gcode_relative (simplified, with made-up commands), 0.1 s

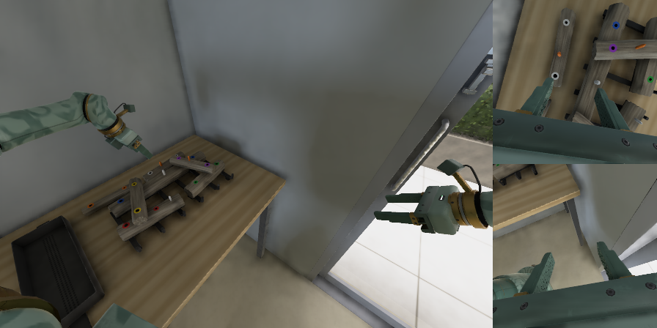R 521 -217 193, 35 61 -71, 87 -49 0, 66. L 510 565 175, 34 -7 -94, -22 -98 -1, 64. Base. Head 20 41. Camera 146 28 577, 71 25 -66, 34 -94 0

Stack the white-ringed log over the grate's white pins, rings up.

M100 (base) 6.0 3.3 0.0
